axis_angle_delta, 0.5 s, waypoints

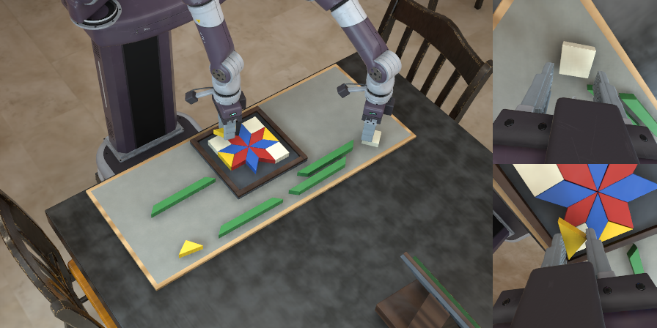R 418 -30 75, 1 1 -100, 96 -28 1, 30. L 607 297 52, 0 1 -100, 62 -78 -1, 56. Base. Camera 1433 -733 1488, -50 38 -78, 58 82 3

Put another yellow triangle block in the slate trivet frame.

right position: -1.6 3.4 -1.1; rotation: 0.01 0.00 1.00 16.4; gripper: 2.3
left position: 0.0 0.0 0.0; rotation: 0.87 -0.23 -0.43 0.2
